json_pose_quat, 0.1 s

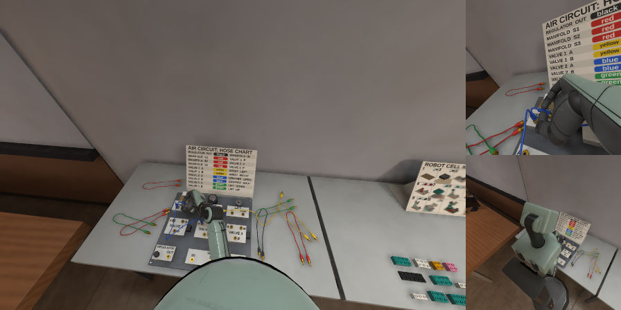R 544 298 91, -3 80 -60, 100 -1 -7, 0, tips 22 42 129, 24 67 132, 8 54 75, -13 52 67. Base. Head 3 44. Camera 112 5 889, 72 4 -70, 5 -100 0
{"arm": {"position": [0.544, 0.298, 0.091], "rotation": [0.336, -0.645, -0.619, -0.296], "gripper": 0.000, "thumb": [0.022, 0.042, 0.129], "index": [0.024, 0.067, 0.132], "middle": [0.008, 0.054, 0.075], "ring": [-0.013, 0.052, 0.067]}, "base": [0.000, 0.000, 0.000], "head": [0.053, 0.769]}

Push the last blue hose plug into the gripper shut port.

{"arm": {"position": [0.544, 0.298, 0.083], "rotation": [0.335, -0.648, -0.616, -0.297], "thumb": [0.024, 0.053, 0.123], "index": [0.027, 0.054, 0.124]}}
